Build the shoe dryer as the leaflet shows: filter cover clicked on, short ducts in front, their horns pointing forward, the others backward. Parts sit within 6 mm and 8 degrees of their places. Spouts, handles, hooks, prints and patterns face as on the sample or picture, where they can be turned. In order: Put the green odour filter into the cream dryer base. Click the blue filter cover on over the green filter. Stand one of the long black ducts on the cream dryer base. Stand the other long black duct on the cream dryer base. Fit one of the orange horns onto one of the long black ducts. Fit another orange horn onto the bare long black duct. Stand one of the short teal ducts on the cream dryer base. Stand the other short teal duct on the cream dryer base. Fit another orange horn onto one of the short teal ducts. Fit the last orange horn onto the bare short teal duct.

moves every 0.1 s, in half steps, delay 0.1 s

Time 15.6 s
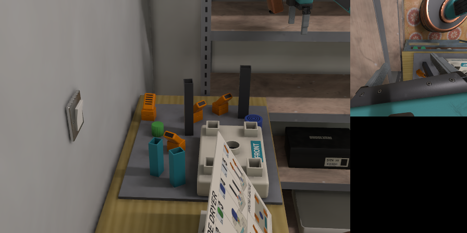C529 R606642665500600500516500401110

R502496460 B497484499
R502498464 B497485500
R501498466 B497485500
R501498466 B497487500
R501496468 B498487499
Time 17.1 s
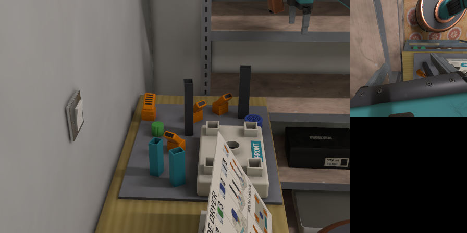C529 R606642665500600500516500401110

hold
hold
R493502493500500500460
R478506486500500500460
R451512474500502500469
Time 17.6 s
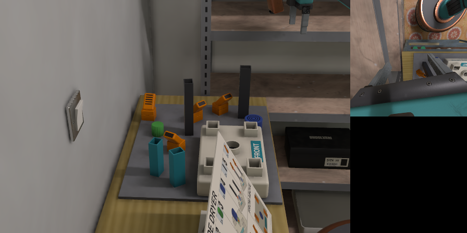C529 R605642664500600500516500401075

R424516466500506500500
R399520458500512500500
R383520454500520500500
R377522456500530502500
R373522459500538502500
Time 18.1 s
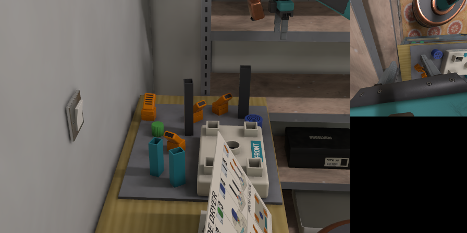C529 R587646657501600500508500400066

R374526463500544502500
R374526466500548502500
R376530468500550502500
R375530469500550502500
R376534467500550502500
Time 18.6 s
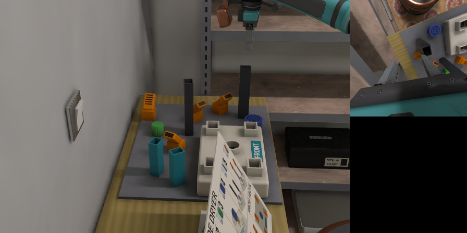C529 R560652650501600500475500403066

R376534468501548502500
R377536468501548502500
R377536467501548502500
R379536466498550501500
R377536465498550501500
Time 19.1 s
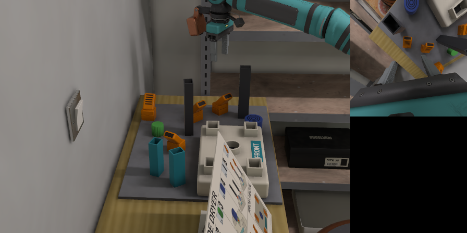C529 R530661643501600500439501420066

R379536463498550501500
R378534459501550501500
R381532453501550501500
R383530449502550501500
R385528444499548502500
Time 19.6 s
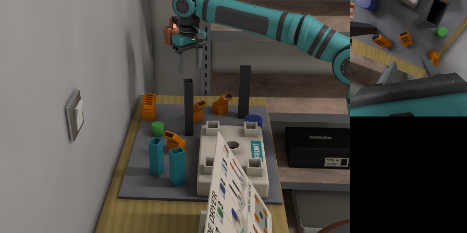C529 R504668634500600500415501448066

R389526437499548502500
R396520422499544502500
R411516409500540500500
R438516406500530500500
R465522411500522500500
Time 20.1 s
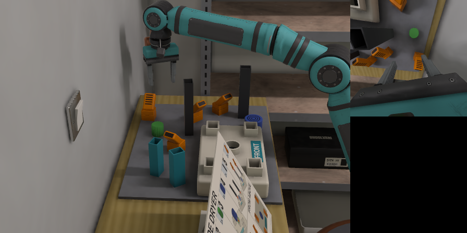C529 R484673620500600500403500475066

R492538430500514502500
R504550450500508502500
R509554473
R506544487500502500500
R503524494
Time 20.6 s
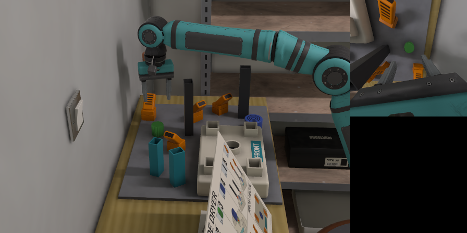C529 R482683608500600500401500484066

hold
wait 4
R504496499
R504494499
hold
hold
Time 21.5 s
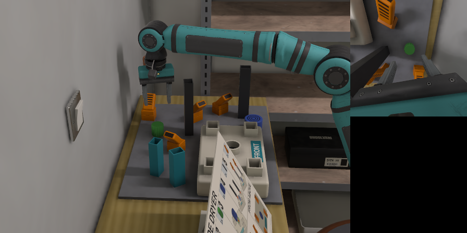C529 R482685608500600500401500484066

hold
R501506496500502500500
R497518495500506500500
R497540493500518500500
R497560493500530500500
R501574494500538500500
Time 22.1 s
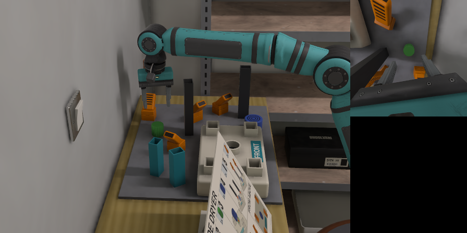C529 R481689608500600500401500489066

R502576496500538502500
R504570498500526502500
R504562498
R504548498
R502534498
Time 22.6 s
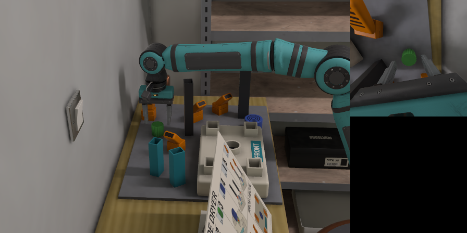C529 R481705607500600500400500510066

R502516498
hold
hold
R502498500
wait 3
R502496498500500500471
hold
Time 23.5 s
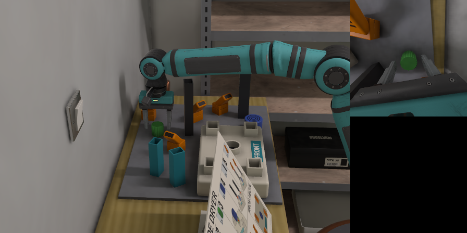C529 R481708607500600500400500509066

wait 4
R504496498500500500496
hold
hold
R502498500
hold
hold
R502498500
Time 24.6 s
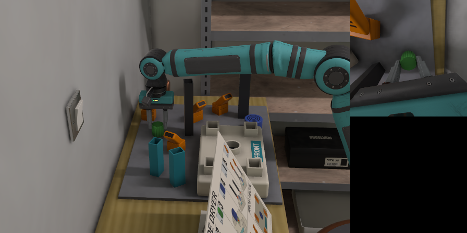C529 R481708607500600500400500509040

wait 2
R502486498
R502470498
R499438492
R499412484
R501390466500502500500
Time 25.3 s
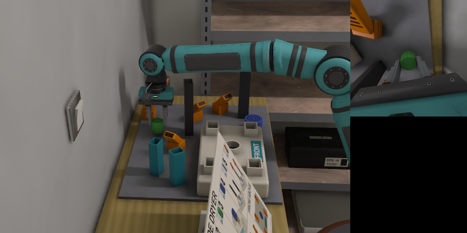C529 R481700607500600500400500510040

R507384447500504500500
R521388426500510500500
R537400412500516500500
R557418405500522500500
R575434404500526500500
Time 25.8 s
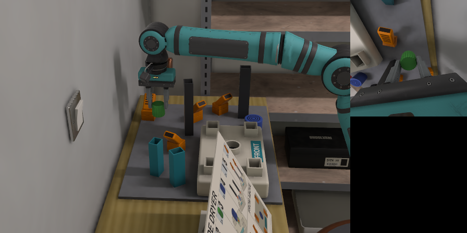C529 R484680594500600500401500516040

R591454407500528500500
R603466412498528500500
R613480418498528501500
R619488425498528501500
R622500431500528500500
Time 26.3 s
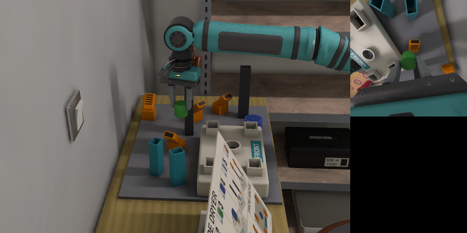C529 R504672575499600500407499536040

R623508435499528498500
R625518441499528498500
R623526447499524498500
R611534456500518500500
R591538465500512500500
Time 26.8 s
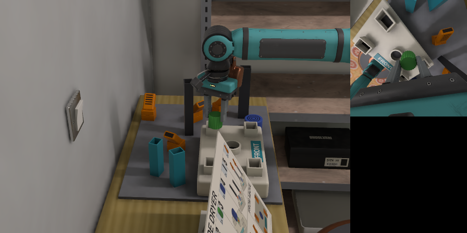C529 R532676562499600500416500555040

R560540478
R531538489
R512534497
R504526499
R503516501
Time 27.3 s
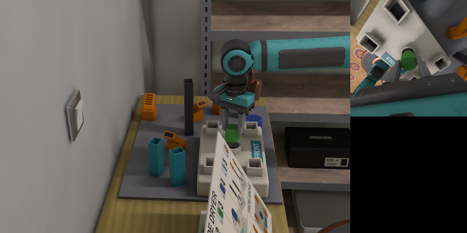C529 R540684559500600500418500557040

hold
hold
hold
R503500498502500499500
R503504498
R503510498
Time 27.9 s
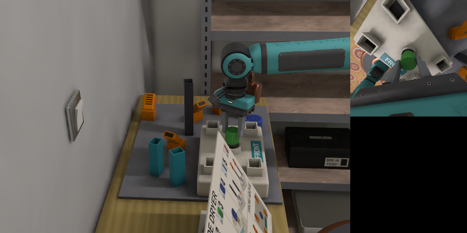C529 R540686559500600500418500557040

R503512498502500499500
R502514499
R502514499
R502520499
R502524499
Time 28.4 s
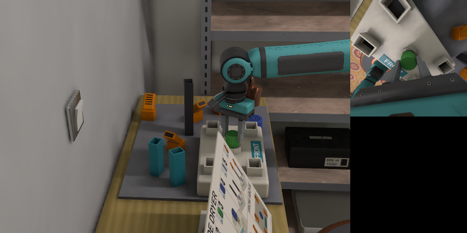C529 R540689558501600501418500557040

R503526501
R503526501
R503518501
hold
hold
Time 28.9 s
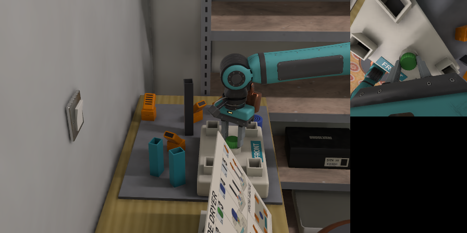C529 R540694558500600501418500557040

R502504499502500499540
R502504499500500500540
R502504499500500500540
R503498501500500500523
hold
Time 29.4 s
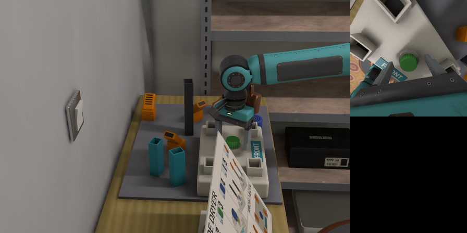C529 R540694558501600501418500557087

hold
R502496499
R502484499
R503472501
R508468512
R514472527
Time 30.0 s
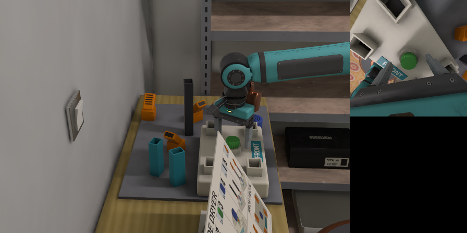C529 R540692558501600501418500557087

R527480557500506500500
R539482585502512499500
R554484609503518498500
R563484620505522496500
R571488625506524495500
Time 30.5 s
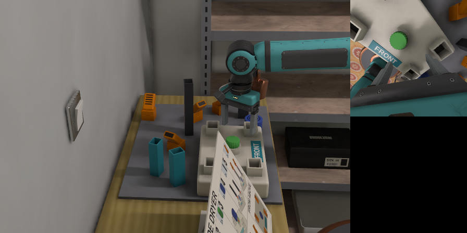C529 R547688573501600502422500562087

R571490625506526495500
R567504627506526495500
R558518627506524494500
R544534618506518494500
R533542600
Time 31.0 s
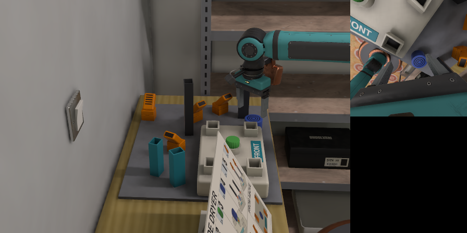C529 R561689602506600504435501576087

R521542568
R514536540
R507522516
R503510505
hold
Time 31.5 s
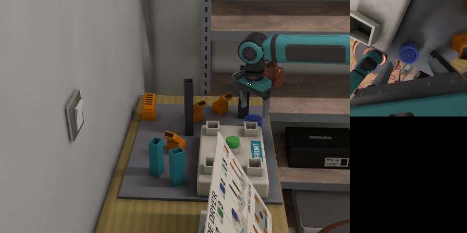C529 R564696612507600505436501577087

hold
R501506498
R501518498
R501538498502502501500
R503552500
R503558500
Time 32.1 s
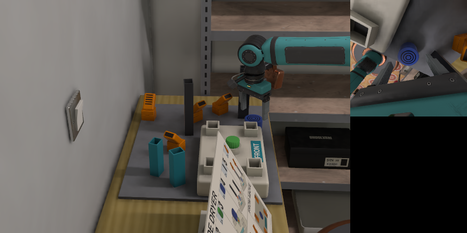C529 R563699612507600505436500577087

R503552500
R501542498
R501528498
R501516498
hold
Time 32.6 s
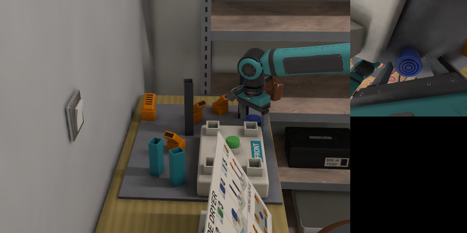C529 R563710612507600506437500578087

hold
hold
R503498500500500500460
R503498500500500500460
R503498500500500500460
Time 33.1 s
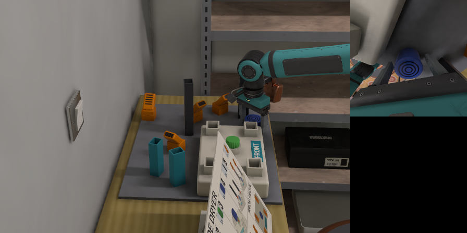C529 R563711612507600506437500578063

R501498498500500500490
R501496498500500500490
R501486498500500500490
R501470498
R499440494
R496412489
